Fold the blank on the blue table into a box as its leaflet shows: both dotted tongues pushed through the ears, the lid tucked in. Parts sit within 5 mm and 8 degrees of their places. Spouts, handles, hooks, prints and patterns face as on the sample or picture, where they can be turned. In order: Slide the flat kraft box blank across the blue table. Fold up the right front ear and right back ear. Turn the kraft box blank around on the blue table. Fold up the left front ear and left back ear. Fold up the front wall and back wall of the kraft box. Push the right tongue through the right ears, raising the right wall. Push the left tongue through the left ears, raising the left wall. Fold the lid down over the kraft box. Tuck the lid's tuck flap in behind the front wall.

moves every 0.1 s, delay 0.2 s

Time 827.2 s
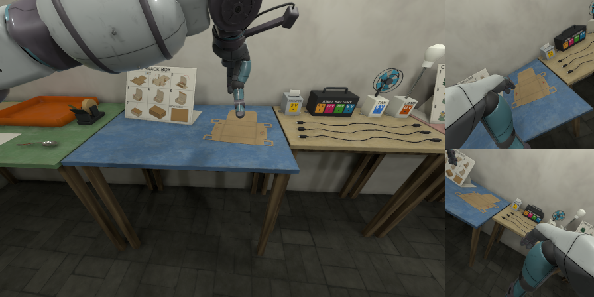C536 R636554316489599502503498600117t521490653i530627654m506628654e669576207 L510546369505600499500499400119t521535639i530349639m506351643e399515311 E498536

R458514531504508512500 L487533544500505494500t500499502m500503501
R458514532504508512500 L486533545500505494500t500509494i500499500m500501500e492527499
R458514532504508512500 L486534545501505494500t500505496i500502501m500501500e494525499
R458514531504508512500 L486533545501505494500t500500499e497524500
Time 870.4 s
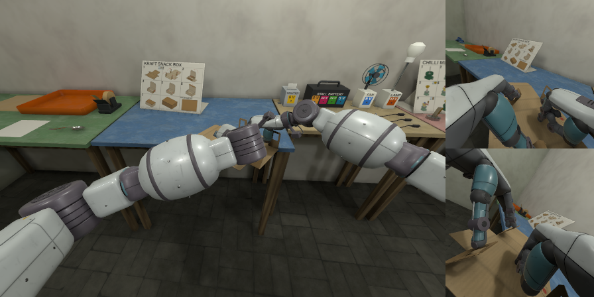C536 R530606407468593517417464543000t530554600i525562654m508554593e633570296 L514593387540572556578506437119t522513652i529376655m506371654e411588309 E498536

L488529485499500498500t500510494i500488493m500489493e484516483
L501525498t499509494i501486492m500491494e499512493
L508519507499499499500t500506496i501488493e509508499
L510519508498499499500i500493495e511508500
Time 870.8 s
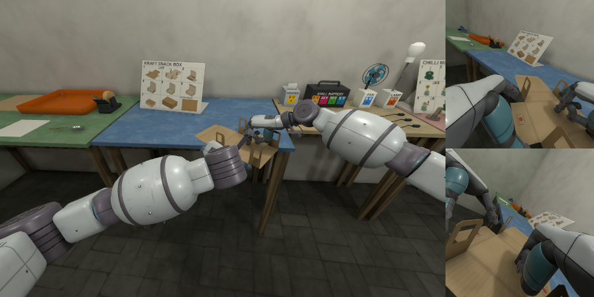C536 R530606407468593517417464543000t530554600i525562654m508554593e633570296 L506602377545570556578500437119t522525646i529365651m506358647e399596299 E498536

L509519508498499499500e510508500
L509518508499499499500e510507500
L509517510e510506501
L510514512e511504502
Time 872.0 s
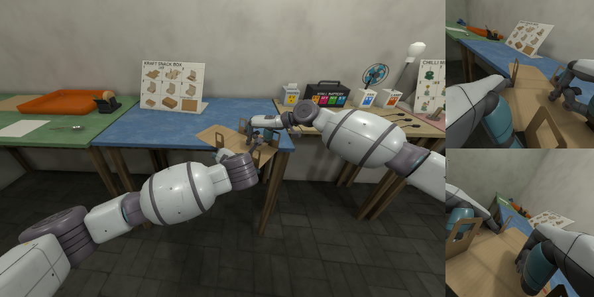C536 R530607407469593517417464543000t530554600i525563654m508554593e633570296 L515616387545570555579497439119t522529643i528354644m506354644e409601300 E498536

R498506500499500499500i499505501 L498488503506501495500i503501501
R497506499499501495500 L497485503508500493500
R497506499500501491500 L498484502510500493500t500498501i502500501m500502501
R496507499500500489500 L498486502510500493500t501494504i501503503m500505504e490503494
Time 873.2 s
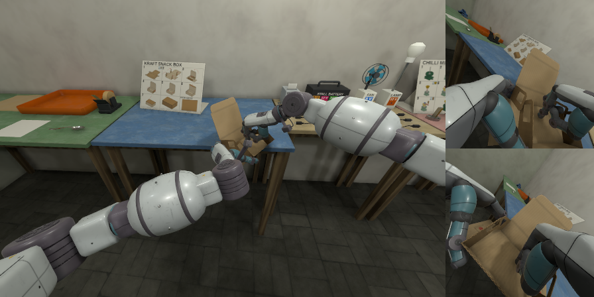C536 R530606407490598518412482544000t530554600i525563655m508554593e630562301 L514603388555546570579497439119t519524646i527359646m505365652e403605295 E498536

Ri499502500 L501496502500500501500m500506501
L500497501i501500500m500506500
L500497501501500501500t501497501i501502501m500501500
L500497501t501488505i501507503m501502501
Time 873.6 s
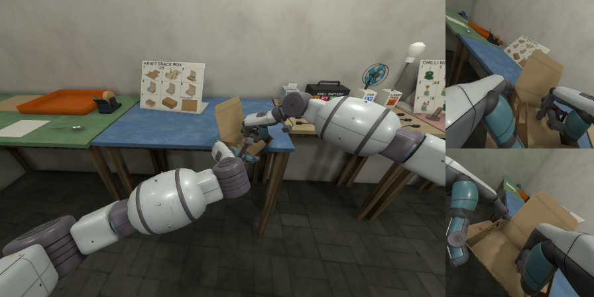C536 R530606407490598518412482544000t530554600i525563655m508554593e630562301 L514601388554546570579498439119t520527644i529358646m505371654e403604296 E498536

R501507499499500499500i499503500 L501498501t502481506i501513504m501505501
L501498501500500501500t502480506i501514505m501508501
Li500512504m500511501
L500500501500500501500t500490502i500507503m500511500
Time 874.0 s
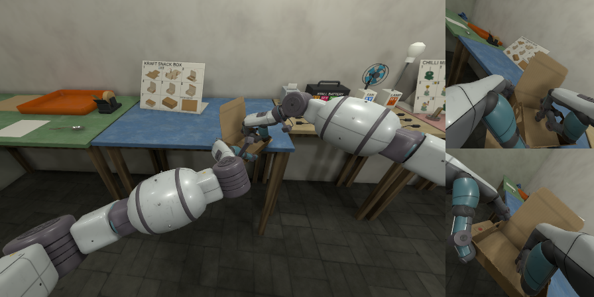C536 R530606407490598518412482544000t530554600i525563655m508554593e630562301 L514600388554546570579499439119t520515649i529366649m506373655e404604296 E498536

L500501501500500501500t500494502i500505502m500510500
L500501501t500486505i500511505m501516499
Ri499502500 Lt500485505i500510505
Lt500483505m501515500
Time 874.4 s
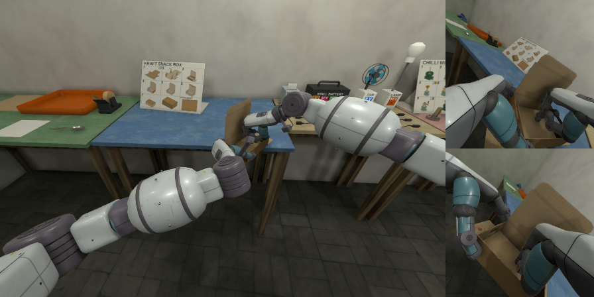C536 R530606407490598518412483544000t530554600i525563654m508554593e630562301 L514600389554546570579500439112t520509651i529376653m505378655e404604296 E498536

Ri499503500 Li500509503m501512500
hold
hold
R500494500m500502502
R501473499 Lt500482504m500510500
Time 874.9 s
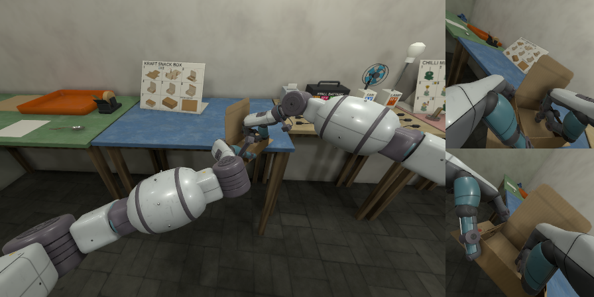C536 R530606407491598517412484544000t530555599i525562654m508553592e630561301 L514599388554546571579500439112t520511652i529375655m506382655e403604296 E498536

R503458501500501502500i500501500e503482501 L500499503e498495503
R506458505498502503500i500499500 L498494503499502500500
R509466509497503504500 L496491504499503499500t499482503m500509499
R509470512496503504500i500499500m500499499 L495490505499503499500
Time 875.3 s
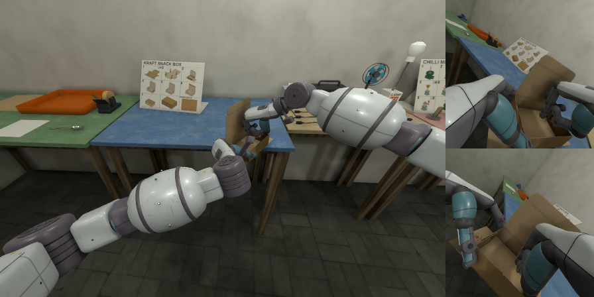C536 R530597406490598517412483544000t530554600i526562654m508555594e630557301 L514599389554546571580501439112t521512652i529375655m506382655e403603296 E498536

R511471518496504505500 L493488509499504498500
R514473526495505507500 L490484514498507497500e482486500
R517479531493506508500 L487483518498509496500e478483499
R519483533493507508500 L485484519498509496500e477484497
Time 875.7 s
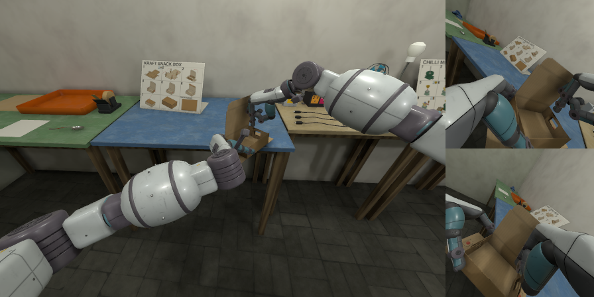C536 R534583411485598513415480549000t530554600i526560654m508554593e629553303 L512595391557546568577499436111t520511652i530376655m505383655e400600296 E498536

R519488532494507508500 L486487518499509496500e479486496
R521493530494507508500 L486487518499509495500e480485496
R520498527494506508500 L487488519498509495500
R520501523494507508500 L487488519498510496500
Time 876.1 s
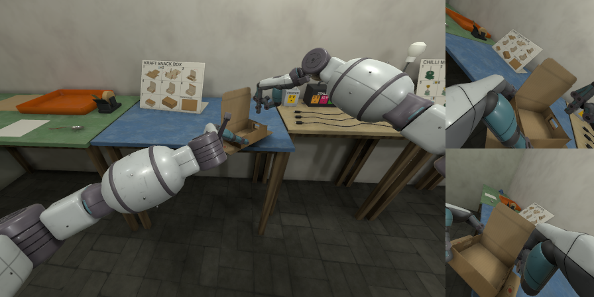C536 R541575424474596505423476559000t530554600i526560654m508554593e623551308 L508588398568544559568493427111t520511652i530376655m505383655e392593296 E498536

R518506518494507508500 L487490519498510496500
R517508514494507508500e495503503 L487491519499509496500
R513510509494506508500 L487491519499509496500
R509512505494506508500 L488490520498509495500e489481501
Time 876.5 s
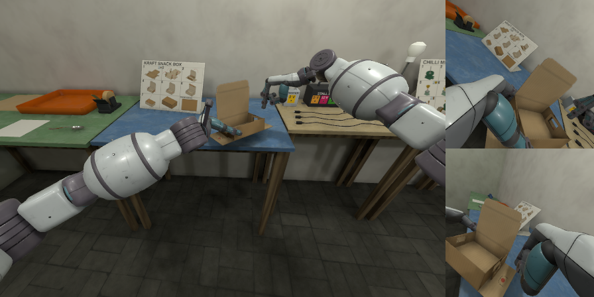C536 R548575433463593499432473568000t530554600i526560654m508554593e617553312 L503583405577541548557487419111t520511652i530376655m505383655e385588294 E498536

R505515501493507508500 L488491520498509495500i499511502m501509500e490480502
R502517498493507508500 L488491520498509496500
R500513497495505506500 L491494514499507497500
L495496507
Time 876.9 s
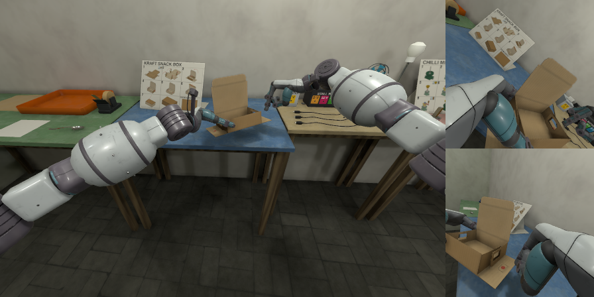C536 R552580435452588495441473576000t530554600i526560654m508554593e616556312 L498579413585537537545482413111t520511652i530377656m505383655e381581295 E498536

R500500500500501501500
hold
hold
hold
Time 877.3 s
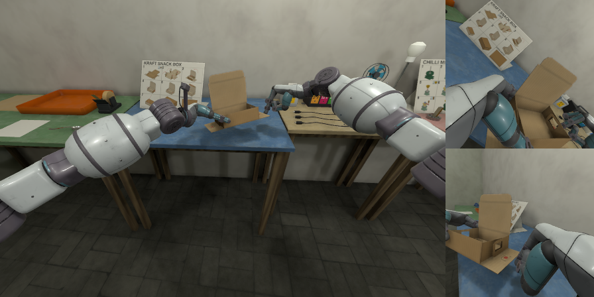C536 R552583435447584493447473580000t530554600i526560654m508554593e618559310 L496577416589535531539480410110t520511652i529379656m505383655e379577295 E498536

hold
L501500500
hold
hold
hold
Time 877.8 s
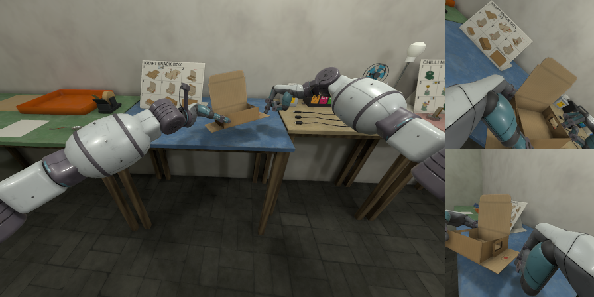C536 R552583435447584493447473580000t530554600i526560654m508554593e618559310 L496577416588535531539480410110t520511652i529379656m505383655e379577295 E498536

R497508496500500502500
R493515493499500504500
R493512494499501505500
R494500498499501505500
R493489499498501506500
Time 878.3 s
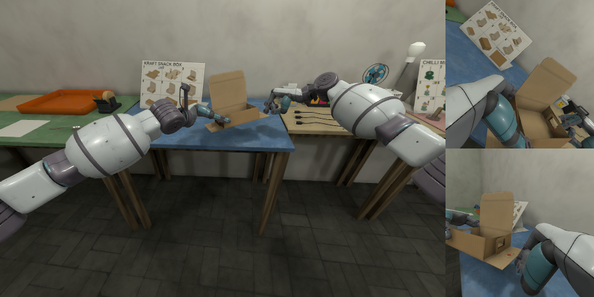C536 R550587433444583493448472581000t530554600i526560654m508554593e619562309 L496578416588535531539480410110t520511652i529379656m505383655e379577295 E498536

R490484499497501508500
R489485499495502512500
R489489499494503516500e500510497
R490495498493504518500i500499500 Lt502483504
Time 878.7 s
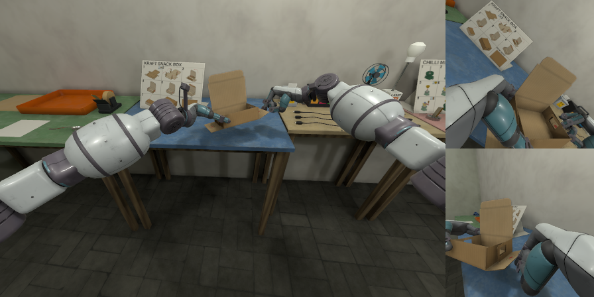C536 R547582433436576492453469583000t530554600i526560654m508554593e619564308 L496577416588535531539480410110t519511652i529378656m505383655e379577295 E498536

R492498497493504518500 Lt501477505i499514502m501515500
R492501497492504518500
R492502497493504518500
R492504496493504518500 Lt500476505i500510502
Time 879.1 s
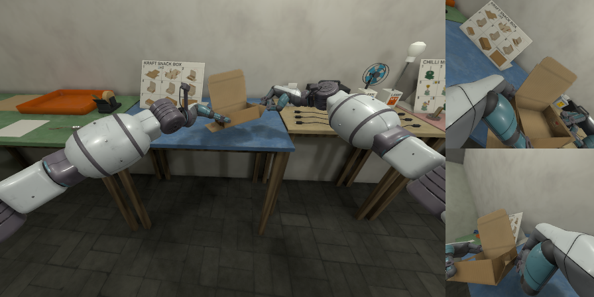C536 R542579432419558489465468588000t530554600i526560654m508554593e619569307 L496577416588535531539480410110t520512652i529381656m506383655e379577295 E498536

R492504495493504519500
R488505494493503518500
R482505493493503518500
R479505492493503518500
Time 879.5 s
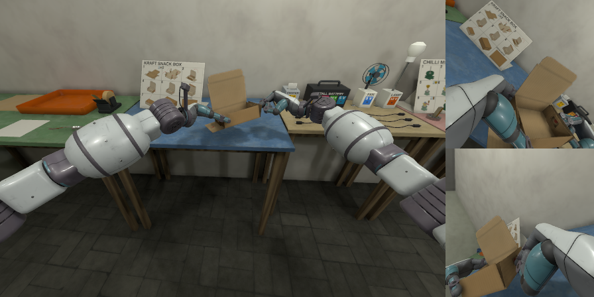C536 R539579430407534489478470593000t530554600i526559654m508554593e618580303 L496577416589535531539480410111t520513652i529380656m506383656e379577295 E498536

R477506490494503516500e489534488
R479503491499500504500i500499500e493516496 Lt504470506i501512502m501513499
R483499494504496491500 L509500500
R483496495507494483500
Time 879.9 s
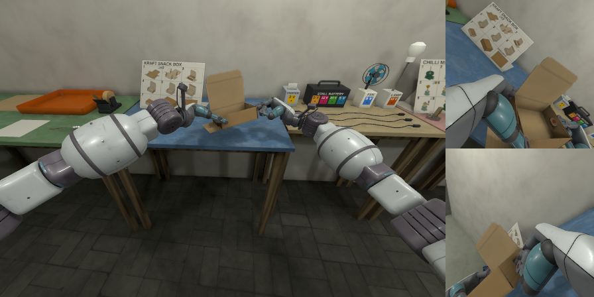C536 R534580428401513493490475596000t530554600i526560654m508554593e616592298 L494577416588535531540480410112t516514651i529380656m505383655e378577294 E498536

R487497497508495481500
R491498498508496481500 Lt501471505m500513499
R491499497507496483500
R491500497504497488500
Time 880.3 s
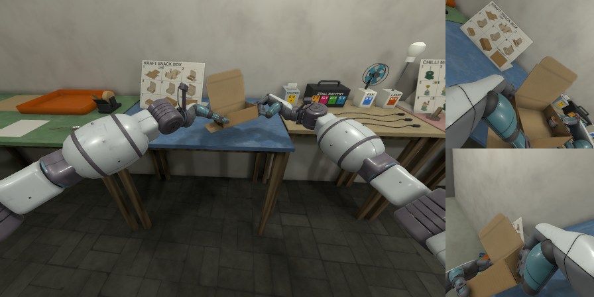C536 R531580427407534489478470593000t530554600i526559653m508554593e617586301 L495577416589535531539480410111t519513652i530380656m506382655e378577295 E498536

R492500497502498494500
Rt500501500
R493501498
hold
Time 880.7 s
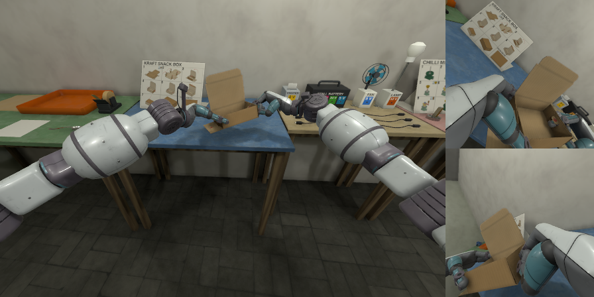C536 R531580427412546489472468591000t530555600i526559653m508554593e618580303 L495577416589534531539480410110t517511652i529380656m506382655e378577294 E498536

R493501498500499500500
R494500499500500504500t499500500
R495500499499500510500e495512498
R496502499496501514500e493519496
R496504499494502517500e492525493
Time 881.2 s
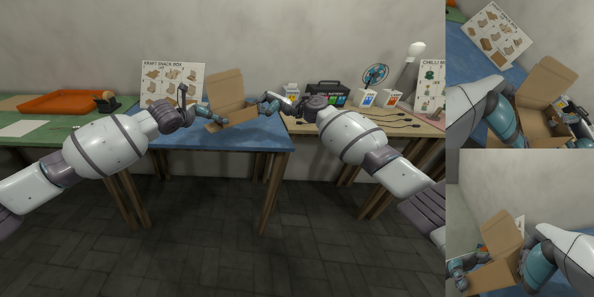C536 R531579427410542489474468591000t530555600i526559653m508554593e618582303 L495577416589534531539480410110t517511652i529380656m506382655e378577295 E498536

R496505499493503518500
R495504499493504518500t501500500 Lt502474505i500514502m500515499
R494502499495503513500
R494500498e492515495
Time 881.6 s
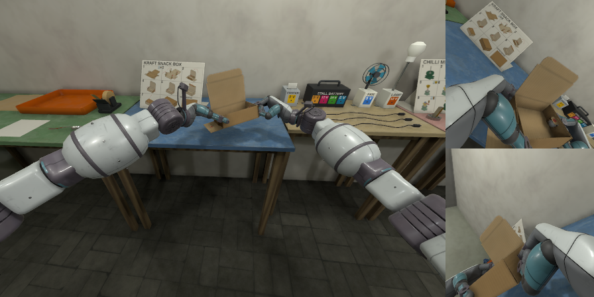C536 R531580427402519489484471594000t529555599i526559653m508554593e615590300 L495577416589535531539481410110t517511652i530379656m506382655e378577295 E498536

R494497499500500496500e499499501
R495495500499500487500e509481505 Lt502472505i500511502
R497493501494501483500t501499501i500499500
R500495501489502484500
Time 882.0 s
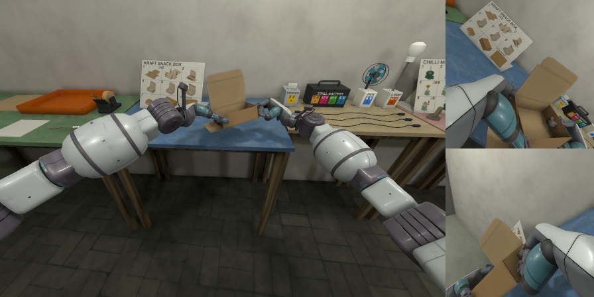C536 R531580427402515490486474595000t529555599i526559653m508554593e613595299 L495577416589535531539480410110t517512652i530381656m506382655e378577295 E498536

R502496501485503487500i500501500
R505496503482505489500i500501500
R508496504482506489500
R514494507486505489500i500502500 Lt499474504i500513502
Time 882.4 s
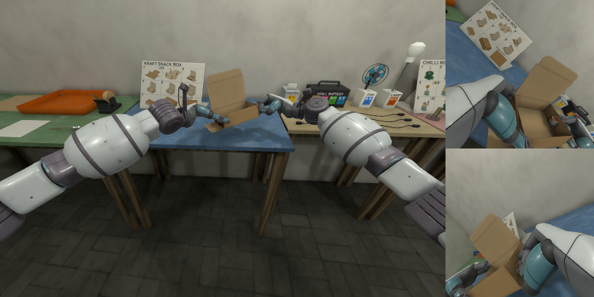C536 R532579427406532487484493598000t530554600i526559653m508554593e620581301 L496577416589534531539480410110t519511652i530380656m506382655e379577295 E498536

R530489514497501490500t500501500e503471508
R541486519508497491500i499503501e496482509
R531491514509497494500e496491506 Lt498474504
R511496506i500501500
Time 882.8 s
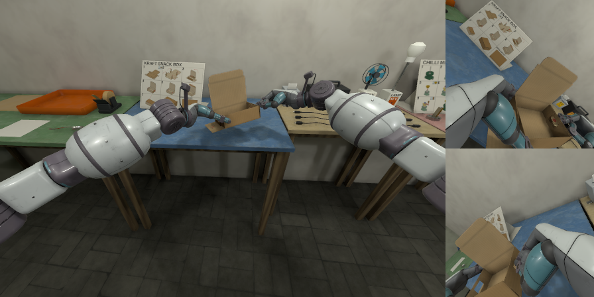C536 R541576431411543486488507599000t530554600i526559653m508554593e624567304 L496577416589535531539480410109t518511652i530381656m506382655e380577295 E498536

Ri500499500
hold
hold
hold
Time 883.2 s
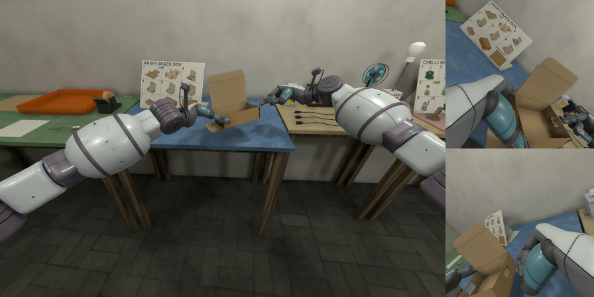C536 R546574434413547487486501599000t530554600i526560654m508554593e623565305 L496577416588535531539480410109t517511652i530381656m506382655e379577295 E498536

R501501500
hold
hold
hold
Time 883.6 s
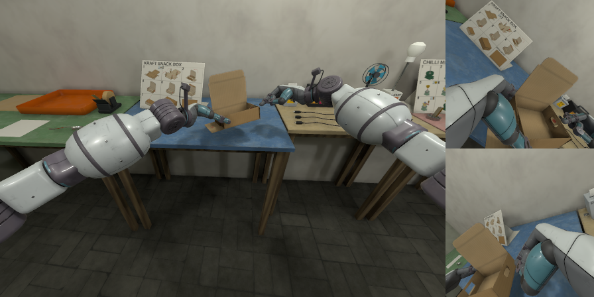C536 R546574434413547487486501599000t530554600i526560654m508554593e623565305 L496577416588535531539480410109t517511652i530381656m506382655e379577295 E498536

R496504498505499506500
R492508496509498513500
R491513495511497516500
R491510496512497517500
R490510495512498518500
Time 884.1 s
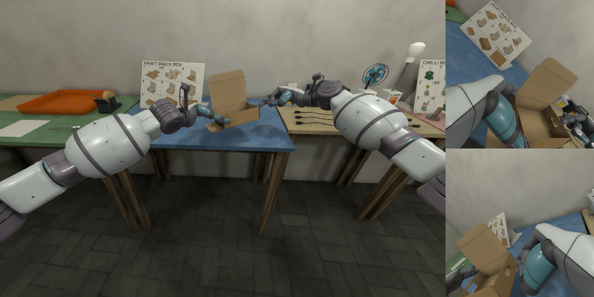C536 R544576433409541489485494599000t530554600i526560654m508554593e622571304 L496577416588535531539480410109t517511652i530381656m506382655e379577295 E498536

R491510495511498517500
R494508497507499511500
R498503499503499505500 Lt499475504
hold
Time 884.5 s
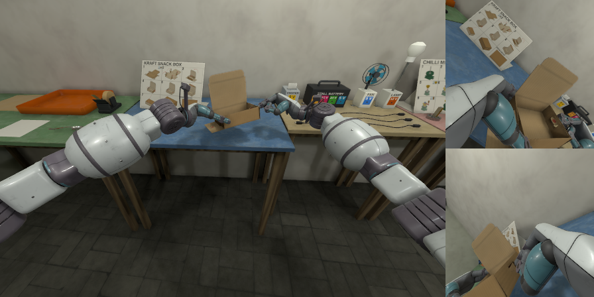C536 R540579431403521490485475596000t530554600i526560654m508554593e615588301 L496577416588535531539480410109t517511652i530381656m506382655e379577295 E498536

hold
hold
hold
R499500500
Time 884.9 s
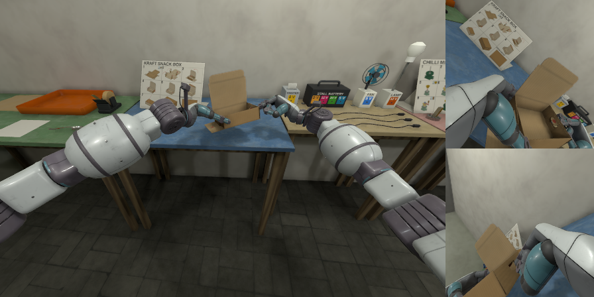C536 R540579431402517490486472595000t530554600i526560654m508554593e613591301 L496577416588535531539480410109t516511652i530381656m506382655e379577295 E498536

hold
R499500499
hold
hold
hold
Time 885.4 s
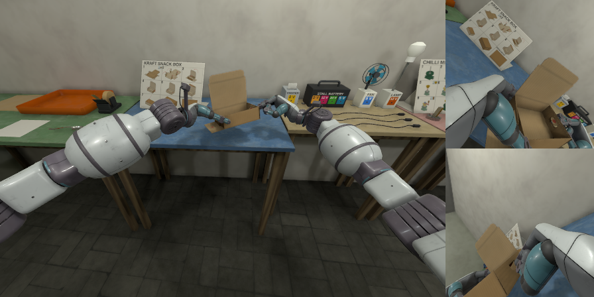C536 R539579431402517490485472595000t530554600i526560654m508554593e613591301 L496577416588535531539480410109t516511652i530381656m506382655e379577295 E498536

R504497503495501494500
R509495504490502488500
R513491505488503484500e526457503
R513493505488503484500e522456504
R513492506488503484500
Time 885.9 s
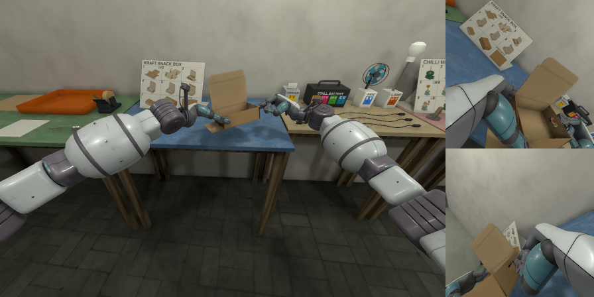C536 R541578432403523490485479597000t530554600i526560654m508554593e616586302 L496578416588535531539480410109t516511652i530381656m506382655e379577295 E498536

R512495506489503485500
R508496504493502489500
hold
hold
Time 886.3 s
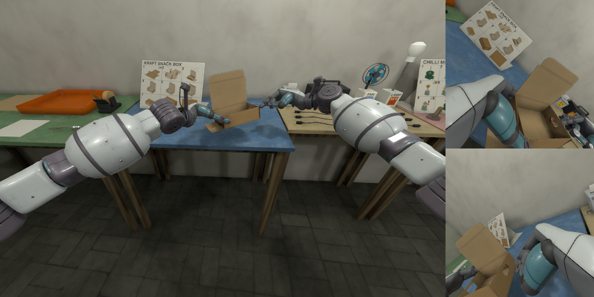C536 R546577434410541488486499599000t530554600i526560654m508554593e623569304 L496577416588535531539480410109t516511652i530381656m506382655e379577295 E498536

R500500500
hold
hold
R500499500
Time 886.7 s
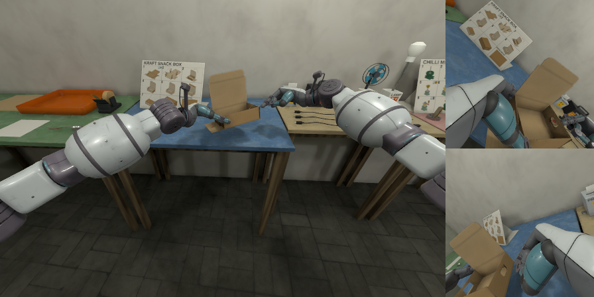C536 R547576434412545487487502599000t530554600i526560654m508554593e623566304 L496577416588535531539480410109t516511652i530381656m506382655e379577295 E498536

R500499500
R500499500
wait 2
Rt499501503i499505502m500500501 Lt500476504m501515499
Rt497495526i497532505m499503513
Rt496469548i498565498m498532540
